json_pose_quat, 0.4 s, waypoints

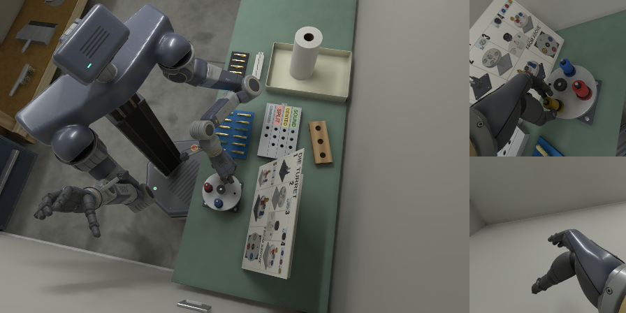R 350 -303 617, 82 -26 50, -52 -1 85, 96, tips 15 -12 123, 21 106 124, 4 106 125, -13 107 122, -28 104 102. L 391 57 111, 0 -1 -100, -98 22 -1, 29, tips 15 -25 124, 24 -69 126, 6 -69 125, -10 -40 65, -21 -40 59. Base. Camera 700 -117 1271, -26 21 -94, 75 66 -6
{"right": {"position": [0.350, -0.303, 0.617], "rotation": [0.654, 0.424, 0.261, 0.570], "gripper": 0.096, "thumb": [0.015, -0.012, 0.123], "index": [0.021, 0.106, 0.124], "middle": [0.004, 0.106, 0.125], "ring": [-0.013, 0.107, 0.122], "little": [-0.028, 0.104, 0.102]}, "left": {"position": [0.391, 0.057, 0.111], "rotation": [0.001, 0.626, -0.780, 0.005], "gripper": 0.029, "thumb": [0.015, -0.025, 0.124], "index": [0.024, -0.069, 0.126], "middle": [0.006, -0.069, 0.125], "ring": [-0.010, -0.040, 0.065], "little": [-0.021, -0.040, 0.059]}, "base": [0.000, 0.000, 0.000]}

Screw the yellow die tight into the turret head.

{"right": {"position": [0.350, -0.305, 0.616]}, "left": {"position": [0.392, 0.058, 0.111], "rotation": [-0.001, 0.632, -0.775, -0.002], "gripper": 0.005, "thumb": [0.016, -0.040, 0.122], "index": [0.023, -0.059, 0.124], "middle": [0.006, -0.060, 0.123], "ring": [-0.010, -0.041, 0.064], "little": [-0.021, -0.040, 0.057]}}
